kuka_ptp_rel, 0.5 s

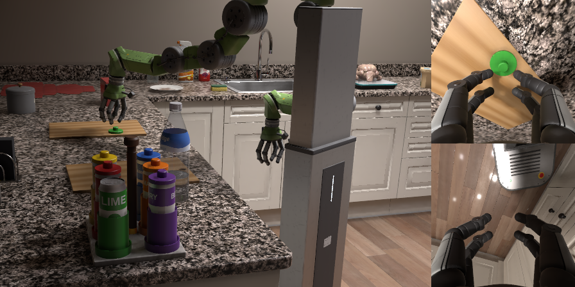R joints 1 -29 -3 122 145 108 62, 246 -200 809, 0 0 -100, 12 99 0, 40, tips 18 -28 147, 18 28 146, -18 28 146, -18 -28 146. L joints 6 40 27 26 30 -101 -50, 698 273 973, 15 4 -99, -26 96 0, 34, tips 18 25 146, 18 -25 147, -18 -24 146, -18 25 147. Torso joints 822. Base. Camera -1077 1573 1471, 65 -71 -26, -73 -68 3

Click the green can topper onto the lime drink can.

R: GRIP(40.2)
L: PTP_REL {A1 0.04, A2 2.33, A3 -5.52, A4 -1.30, A5 -2.43, A6 5.78, A7 -2.97}
